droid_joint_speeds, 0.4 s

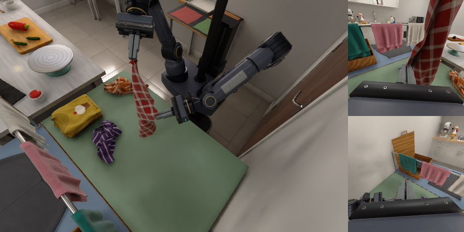R joints -6 16 46 66 -32 55 3, 515 5 1390, 70 54 -47, 62 -78 4, 2. L joints 0 4 5 121 102 21 -134, 511 109 1132, 77 -56 -31, -59 -80 -2, 2. Torso joints 496. Base. Camera 773 366 1747, -43 -29 -86, -65 75 7

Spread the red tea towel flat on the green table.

[0.20, 0.03, 0.11, 0.03, 0.22, -0.06, -0.41, 0.98, 0.14, 0.03, -0.16, -0.39, -1.32, 0.53, 1.05, 1.00, 0.000, 0.000, 0.000, 0.000]
